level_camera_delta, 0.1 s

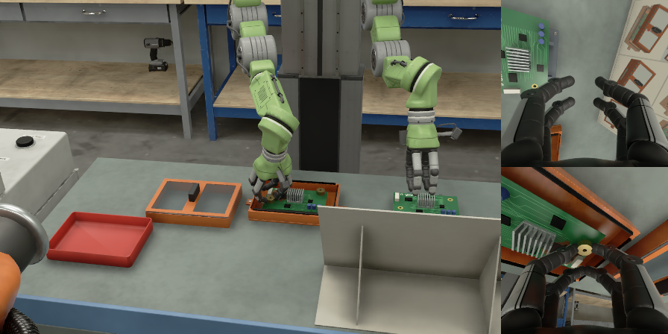R 2 874 1367, -12 94 32, -93 0 -36, 14, tips 19 -14 146, 18 16 146, -18 5 142, -18 -5 143. L 357 781 1217, 0 93 -36, -4 -36 -93, 28, tips 18 22 147, 18 -22 147, -18 -22 147, -18 22 147. Base. Camera 917, -3 50 86, 100 5 0

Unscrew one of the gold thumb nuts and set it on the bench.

R497500498500476500486t500529484i500459475m500471480r500528480 L500500500500500500499i500501500r500500500 B500500500
